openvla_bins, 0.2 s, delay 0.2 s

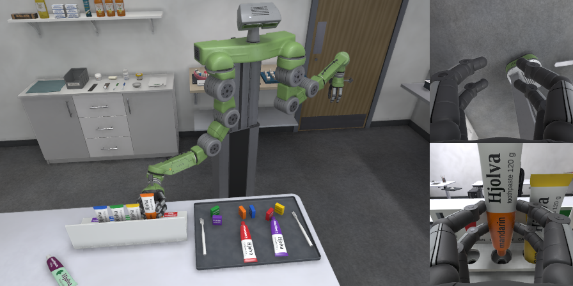R -252 274 1180, 8 54 -84, -100 6 -6, 36, tips 18 -26 146, 18 26 146, -18 24 146, -18 -25 146. L 754 -283 1908, 1 84 55, -10 54 -83, 40, tips 18 28 147, 18 -28 147, -18 -28 146, -18 28 147. Base. Camera 1005, -1 -84 -55

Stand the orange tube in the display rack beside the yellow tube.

128 131 130 128 127 128 43 128 128 128 128 128 128 128 128 128 128 128 128 128 128 128 128 128 128 81 128 128 128 128 128 128 128 128 128 128 128 128 128 128 128
